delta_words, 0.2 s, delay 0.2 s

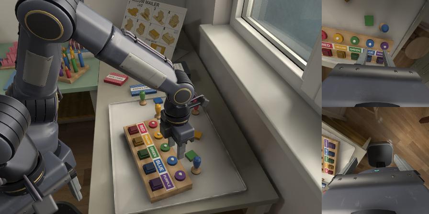R -213 437 224, 0 100 0, -64 0 -77, 110. L 33 569 497, 0 100 0, 45 0 -89, 44. Base. Camera 688, -1 63 77, 100 2 0

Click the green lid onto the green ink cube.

R right 0 L right 53 down 15 away 56 ccw 5 B500500500
